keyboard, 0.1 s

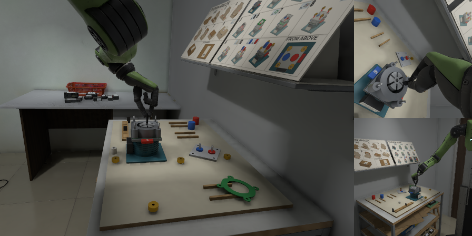R -82 207 690, 14 95 -26, 97 -7 25, 0, tips 15 38 124, 16 53 126, 7 45 64, -11 42 57. Base. Camera 1193, 2 30 95, 100 -7 0

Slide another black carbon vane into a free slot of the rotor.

> f2 e1
